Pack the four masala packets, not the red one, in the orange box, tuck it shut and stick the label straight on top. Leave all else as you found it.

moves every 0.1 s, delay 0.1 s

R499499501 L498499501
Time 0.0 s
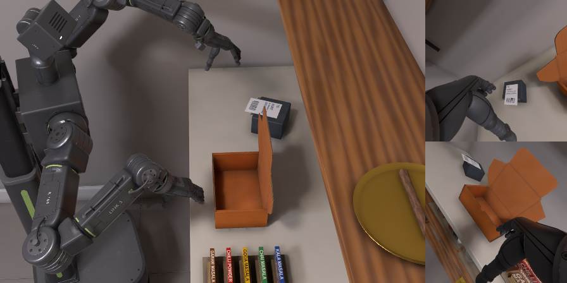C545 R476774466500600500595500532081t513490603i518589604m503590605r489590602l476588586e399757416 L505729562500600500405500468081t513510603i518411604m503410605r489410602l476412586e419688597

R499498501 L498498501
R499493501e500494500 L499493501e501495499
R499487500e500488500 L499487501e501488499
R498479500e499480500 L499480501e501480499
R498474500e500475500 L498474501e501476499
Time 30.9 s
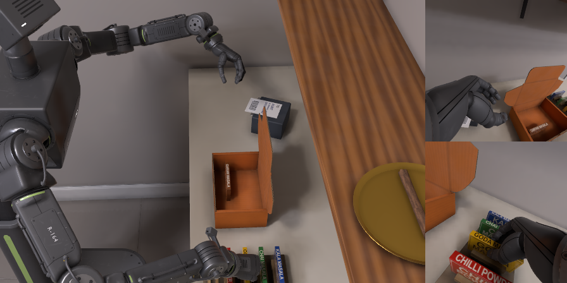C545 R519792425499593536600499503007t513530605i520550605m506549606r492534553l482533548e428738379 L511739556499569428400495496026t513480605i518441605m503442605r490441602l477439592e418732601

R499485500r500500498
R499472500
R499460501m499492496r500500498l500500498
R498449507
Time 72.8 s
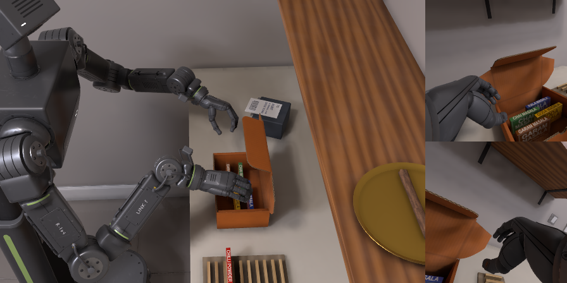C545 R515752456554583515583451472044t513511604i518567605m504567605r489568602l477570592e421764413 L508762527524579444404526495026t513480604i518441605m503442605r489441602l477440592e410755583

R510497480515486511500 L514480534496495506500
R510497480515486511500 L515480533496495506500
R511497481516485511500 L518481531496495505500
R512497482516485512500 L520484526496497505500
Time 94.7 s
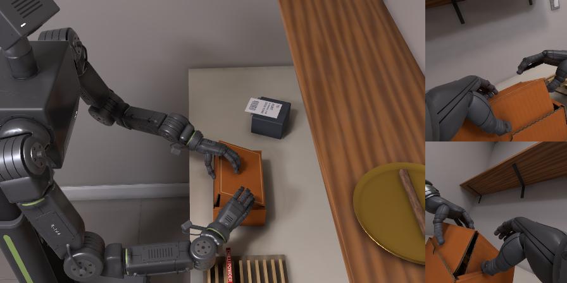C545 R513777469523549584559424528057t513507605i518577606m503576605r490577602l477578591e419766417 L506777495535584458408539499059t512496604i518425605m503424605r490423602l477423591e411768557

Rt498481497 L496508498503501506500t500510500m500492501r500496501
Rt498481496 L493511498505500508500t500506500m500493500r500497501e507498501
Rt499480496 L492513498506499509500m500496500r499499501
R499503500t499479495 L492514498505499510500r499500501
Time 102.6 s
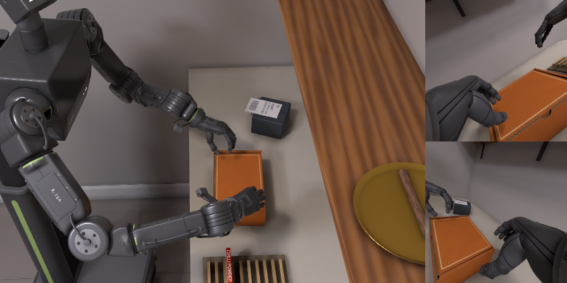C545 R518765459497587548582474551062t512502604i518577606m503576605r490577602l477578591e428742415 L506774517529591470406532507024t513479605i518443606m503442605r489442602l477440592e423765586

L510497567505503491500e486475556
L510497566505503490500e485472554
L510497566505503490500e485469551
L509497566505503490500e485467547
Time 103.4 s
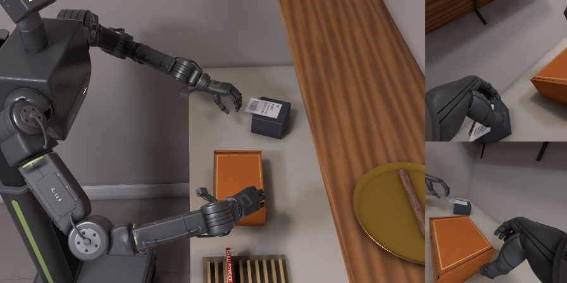C545 R518765459497588548582474551062t512502604i518577606m503576605r490577602l477578591e428742415 L513772562546586477416550519024t513479605i518443606m503442605r489442602l477440592e413746621

L513502559505503491500
L516506550505503492500
L517510531
L517512512
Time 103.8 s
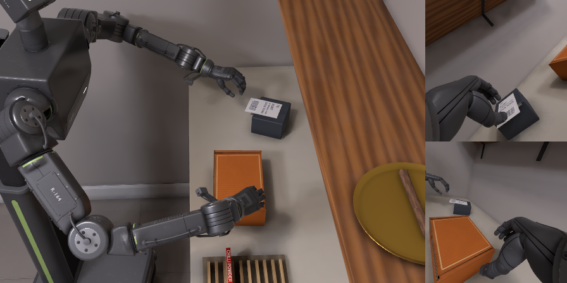C545 R518765459497588548582474551062t512502604i518577606m503576605r490577602l477578591e428742415 L518772583554582480422557525024t513479605i518443606m503442605r489442602l477440592e410736629

L511510501
hold
hold
L499499499
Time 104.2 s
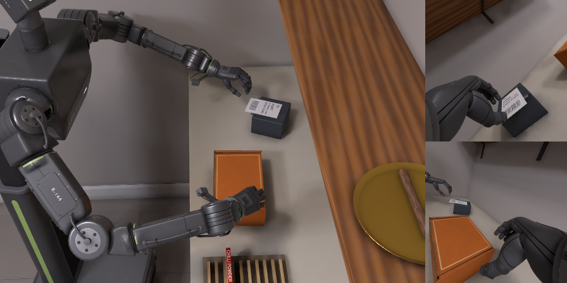C545 R518765459497588548582475551062t512502604i518577606m503576605r490577602l477578591e428742415 L523776586555581481423558527024t513479605i518443606m503442605r489442602l477440592e414736628

hold
hold
L502504498
L505509497
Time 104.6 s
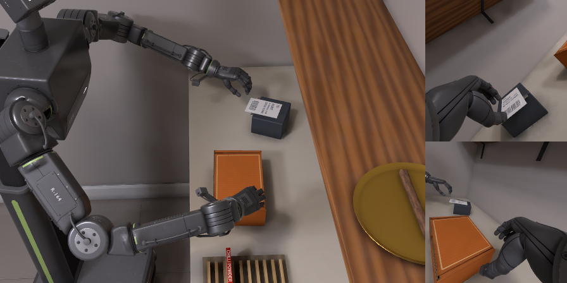C545 R518765459497588548582475551062t512502604i518577606m503576605r490577602l477578591e428742415 L523776586555581481423558526024t513479605i518443606m503442605r489442602l477440592e414736628

L509515494500500499500
L511518493
L511517493
L509514494
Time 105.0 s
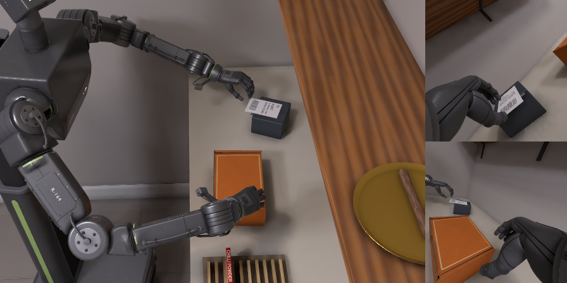C545 R518765459497588548582475551062t512502604i518577606m503576605r490577602l477578591e428742415 L526780584556581481424559526024t513479605i518443606m503442605r489442602l477440592e417740625

L508510495
L507507496
L506504497
L504502498
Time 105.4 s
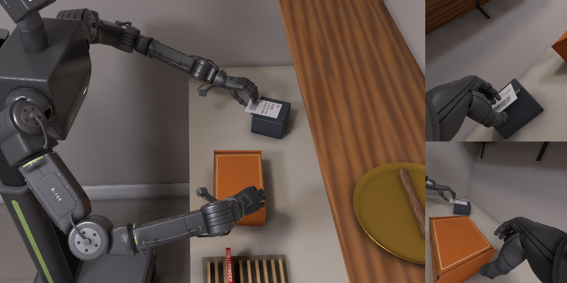C545 R518765459497588548582475551062t512502604i518577606m503576605r490577602l477578591e428742415 L529785583556581481424559526024t513479605i518443606m503442605r489442602l477440592e420742621

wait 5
L499499499
hold
hold
L498499499t500495500i500506500m500504501r500505500l500505500
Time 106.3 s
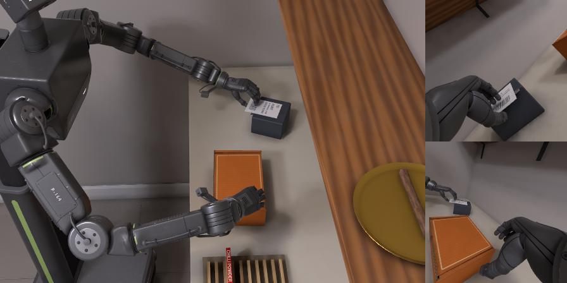C545 R518765459497588548582475551062t512502604i518577606m503576605r490577602l477578591e428742415 L531785582556581481424559526024t513479605i518443606m503442605r489442602l477440592e421743621

hold
Lt500495500i500506500m500505500r500505500l500505500
Lt500495500i500506500m500506500r500505500l500505500
Lt500495500i500506500m500506500r500505500l500505500
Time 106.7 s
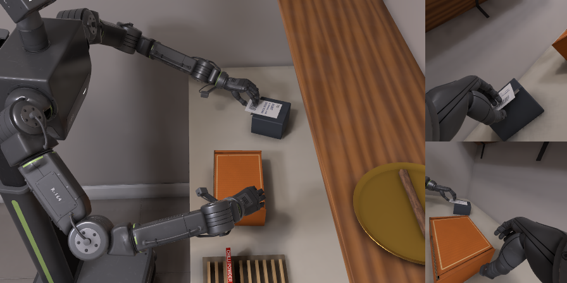C545 R518765459497588548582475551062t512502604i518577606m503576605r490577602l477578591e428742415 L531785582556581481424559526014t513474605i518448606m503446606r489446602l477444592e421743621

Lt500495500i500507500m500506500r500505500l500505500
Lt500497499i500503499m500502499r500506500l500506500
Lt501493498i500505498m500503498r500507500l500507500
Lt501490497i499505497m500503498
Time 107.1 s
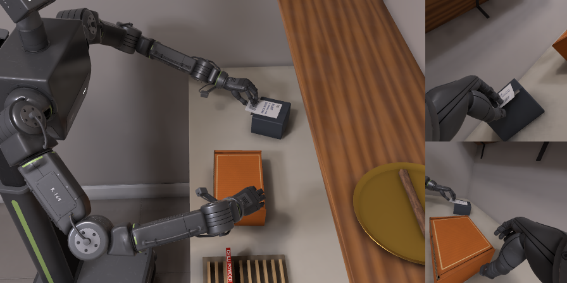C545 R518765459497588548582474551062t512502604i518577606m503576605r490577602l477578591e428742415 L530785582556581481424559526009t513473605i518452607m503450607r489453602l477451592e421743621

Lt501491497i499506498r501502499
L500500500r501503499
L500497500m500503499l500501500
L501491499t501493498i500506498r500503499
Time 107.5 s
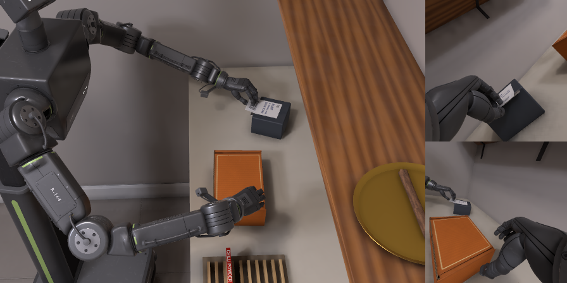C545 R517765459497588548582474551062t512502604i518577606m503576605r490577602l477578591e428742415 L530785582556580481424559527005t513470604i517453606m503451605r489455603l477456592e421743621

L503485498t500492498
L505479498i500506498r500503499
L506474497t500496499
L506468497i499505498l500501500
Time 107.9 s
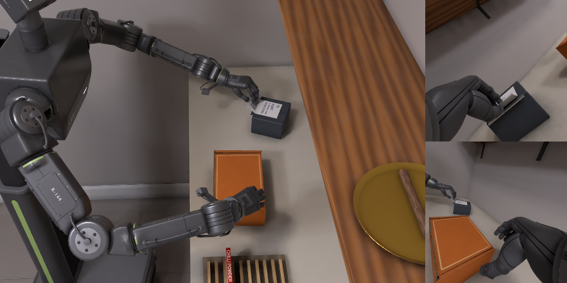C545 R518765459497588548582475551062t512502604i518577606m503576605r490577602l477578591e428742415 L532781582556581481424559526000t513465603i518456605m503454604r489457602l477457592e422741622

L507462497i499506498m500501500
L504455497t500496499
L499447498
L492452487500499500500m500502499
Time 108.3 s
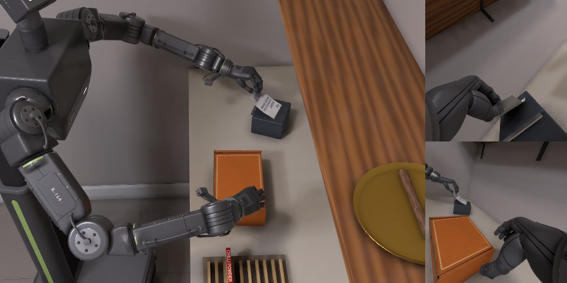C545 R518765459497588548582475551062t512502604i518577606m503576605r490577602l477578591e428742415 L534769581556581481424559526000t512466603i517457605m503454605r489458602l477458592e425734625

L486466468500497500500t501495498l500501500
L482482449500495500500e502528482
L481493439500493500500e505541470
L480498435500493499500e508545462
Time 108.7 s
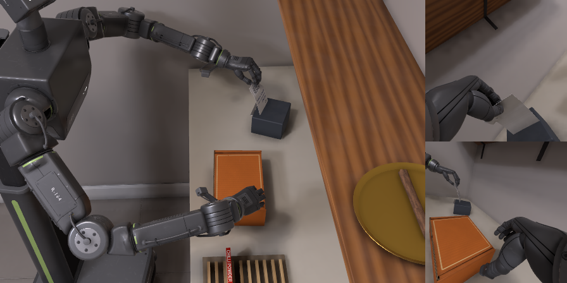C545 R518765459497588548582475551062t512502604i518577606m503576605r490577602l477578591e428742415 L531757572556581482423559524000t512466603i517457605m503455604r489459602l477458592e425733626

L481499434500492499500
L480499434499493499500
L481499434499493500500
L480500434500493500500
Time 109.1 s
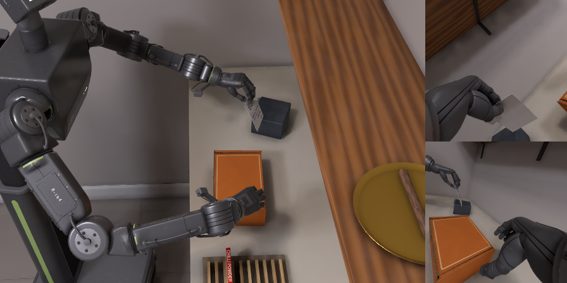C545 R518765459497588548582475551062t512502604i518577606m503576605r490577602l477578591e428742415 L525757551558581488421559517000t512466603i517457605m503455604r489459602l477459592e427749612

L481501433500493500500e510531437
L481501433500493500500e509526435
L481501434500493500500e507521434
L481501434500493500500e505517433
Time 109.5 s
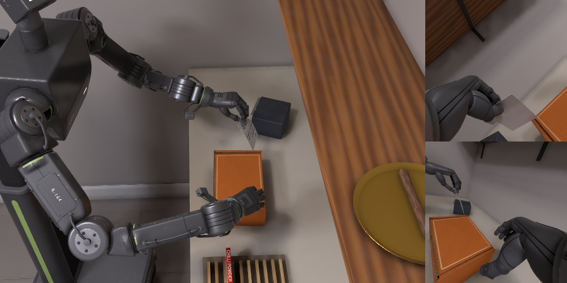C545 R518765459497588548582475551062t512502604i518577606m503576605r490577602l477578591e428742415 L519757528558581492420559511000t512466603i517457605m503455604r489459602l477459592e431760591

L480501434500493500500e503512432
L482501439500493500500e502506437
L484500447500494500500e501502446
L488499462500496499500
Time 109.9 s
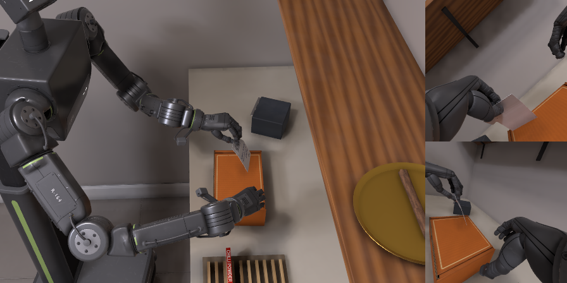C545 R518765459497588548582475551062t512502604i518577606m503576605r490577602l477578591e428742415 L513758506559581498419559504000t512466603i517457605m503455604r489459602l477459592e432765569

Lt500496499m501503499
L497499493
hold
hold
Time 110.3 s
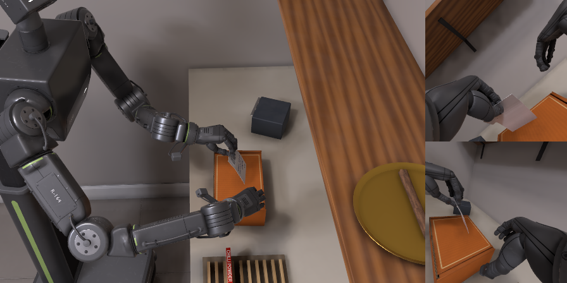C545 R518765458497587548582474551062t512502604i518577606m503576605r490577602l477578591e428742415 L510758496559580500420559501000t512466604i517457605m504455604r489459602l477459592e432765559

hold
hold
hold
L499500503
hold
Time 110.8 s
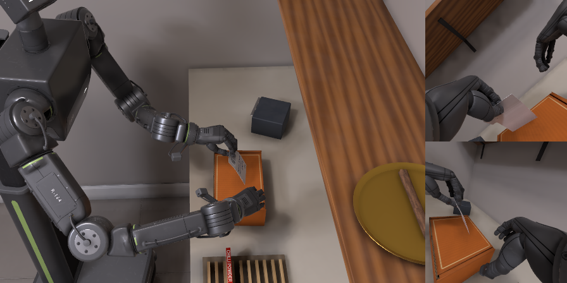C545 R518765458497587548582474551062t512502604i518577606m503576605r490577602l477578591e428742415 L510758496559580500420559501000t512466604i517457605m504456604r489459602l477459592e432765559

hold
hold
hold
L507502501498497500500
L516506501497495500500
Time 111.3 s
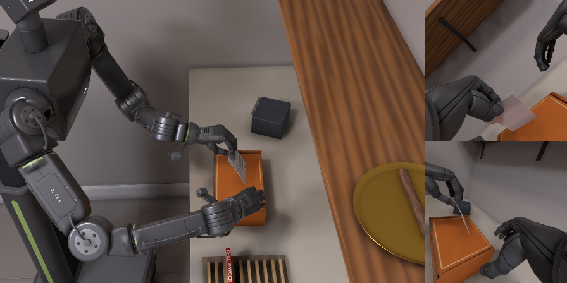C545 R518765458497587548582474551062t512502604i518577606m503576605r490577602l477578591e428742415 L510758497559580500420559501000t512466604i517457605m504456604r489459602l477459592e432765560

L524510501496492500500
L525514501496492500500
L513515500496494500500
L498516501
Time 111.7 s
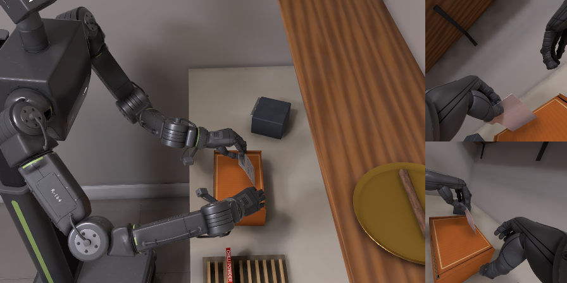C545 R518766458497587548582474551062t512502604i518577606m503576605r490577602l477578591e428742415 L518762497559581501420559492000t512466604i517457605m504456604r489459602l477459592e433764556

L486516502t501494498
L482516502500499500500i500503499
L484515501
L487512501
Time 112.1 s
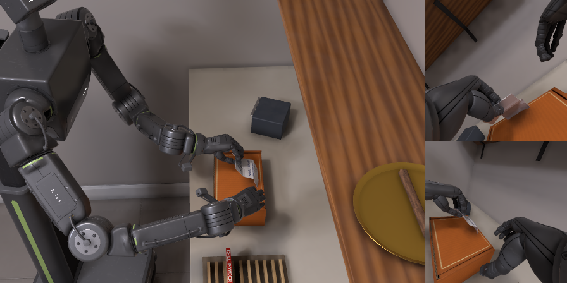C545 R518765459497587548582474551062t512502604i518577606m503576605r490577602l477578591e428742415 L515767497559581501420559489000t512467604i517458605m504456604r489459602l477459592e430765556

L492508501
hold
hold
hold
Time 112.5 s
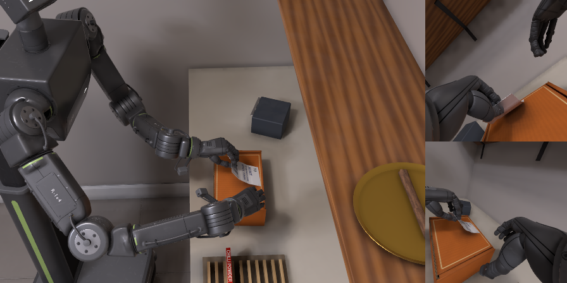C545 R518765458497587548582474551062t512502604i518577606m503576605r490577602l477578591e428742415 L512770497559581502420559489000t512467604i517458605m504456604r489459602l477459592e427767556

hold
L497501501500502500500
L494503501500504500500t502494498e501500510
L492506501500505500500e499501512
L492508502500505500500
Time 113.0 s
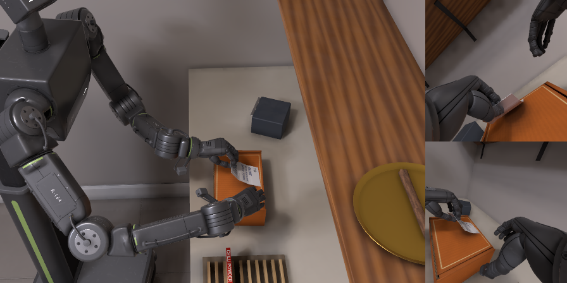C545 R518765458497587548582474551062t512502604i518577606m503576605r490577602l477578591e428742415 L512771497559581501420559490000t512467604i517458605m504456604r489459602l477459592e427767557

L493510502
L493511501t501494498
L494511501
L496511501
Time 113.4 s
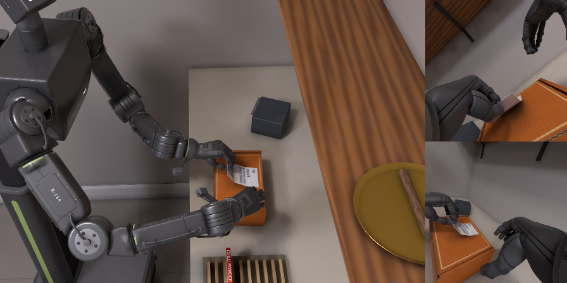C545 R518765459497587548582474551062t512502604i518577606m503576605r490577602l477578591e428742415 L509774497559581498419559494000t513467604i517458605m504456604r489459602l477459592e426768561

L497509501
L498507501
L498504501
hold
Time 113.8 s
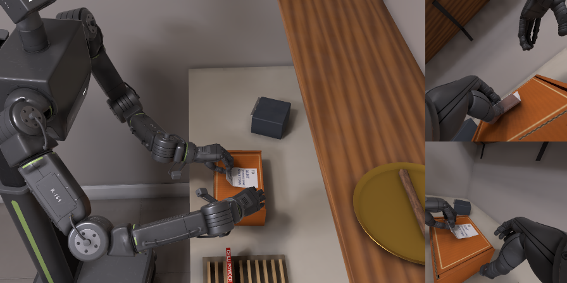C545 R518765458497587548582474551062t512502604i518577606m503576605r490577602l477578591e428742415 L508777497559581498419559494000t513467604i517458605m504456604r489459602l477459592e425768561

hold
hold
R498500506496498500500
R498501511492495500500
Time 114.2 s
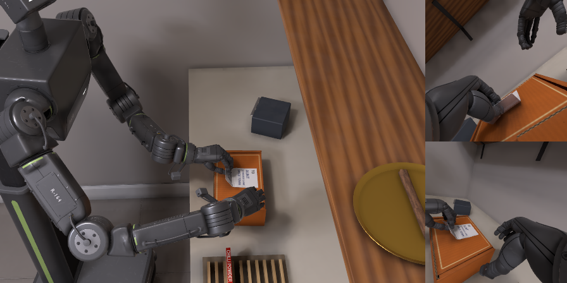C545 R518765458497587548582474551062t512502604i518577606m503576605r490577602l477578591e428742415 L508778497559581498419559494000t513467604i517458605m504456604r489459602l477459592e424768561

R497502518486492500500
R496503523483490500500
R495503525481489500500
R495503526480488500500
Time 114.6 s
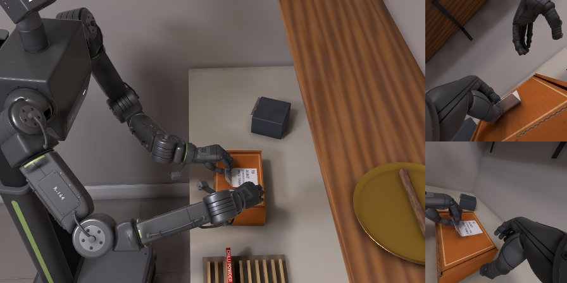C545 R517767463494593536578482560062t512502604i518577606m503576605r490577602l477578591e431740416 L508778497559581498419559494000t513467604i517458605m504456604r489459602l477459592e424768561

R495504526480488500500
R495504526480488501500e522485512
R495505526480488501500e523481511
R496505526480488500500e524478511
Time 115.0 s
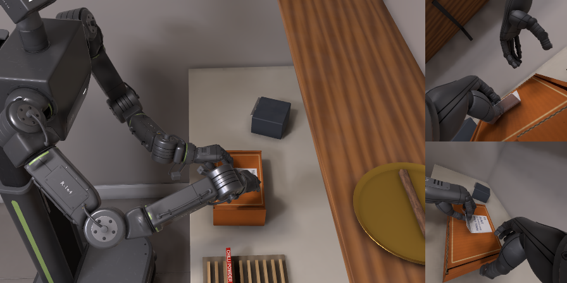C545 R515769470490599513569497572062t512502604i518577606m503576605r490577602l477578591e437737419 L508778497559581498419559494000t513467604i517458605m504456604r489459602l477459592e424768561

R495507527482489500500e522480512
R495508529485491500500e520482514 L499500501
R494512532490494500500e517488516
R494516533e512496517 L499501501
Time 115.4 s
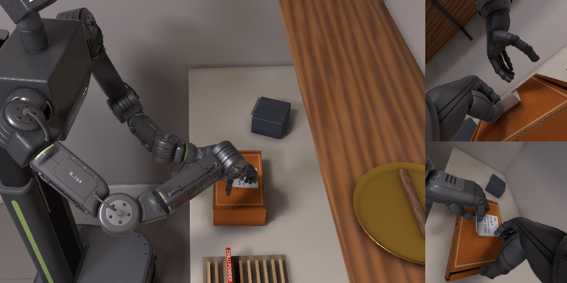C545 R514771478490599493560512579062t512502604i518577606m503576605r490577602l477578591e444730423 L508778497559581498419559494000t513467604i517458605m504456604r489459602l477459592e424768561

R494518528 L499502501
R496518522 L499503501
R497517513
R498515509 L499502501
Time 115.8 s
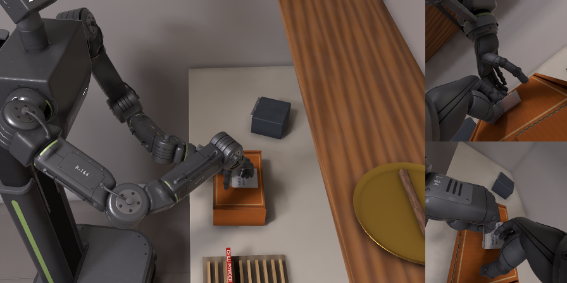C545 R513776487490598485557518580062t512502604i518577606m503576605r490577602l477578591e447730428 L508778497559581498419559494000t513467604i517458605m504456604r489459602l477459592e424768561

R498512504 L499502501
R499509502
hold
hold
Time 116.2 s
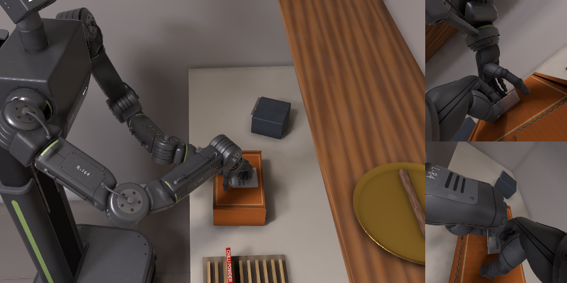C545 R512781490490599486557517580062t512502604i518576606m503576605r490577602l477578591e447732430 L508779497559581498419559494000t513467604i517457605m504456604r489458602l477459592e424768561

hold
Lt500497499i500502499m500501500
Ri499502499 Lt500501500i500501500m500501500r500501500
Ri499503499 Li500499500m500499500r500499500l500499500
Rm501501500 Lt500502500i500498500m500498500r500498500l500498500
Lt500503500i500497500m500497500r500497500l500497500
